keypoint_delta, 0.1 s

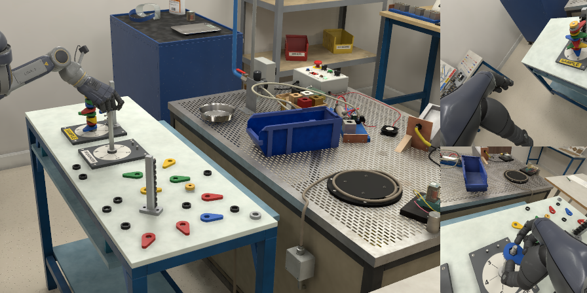R -347 722 1865, 14 91 38, 94 0 -35, 19, tips 18 23 107, 17 69 108, 6 45 65, -10 42 58, -22 41 53. L -728 544 1794, 0 100 0, 5 0 -100, 96, tips 15 12 123, 21 -106 124, 4 -106 125, -13 -107 122, -28 -104 102. Base. Camera 886, 1 41 91, 100 -2 0

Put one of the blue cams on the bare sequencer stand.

R501519500513500495485500506t500502499i501496499m500500499r500500500l500500500 L500500500500500500500500500 B500500500
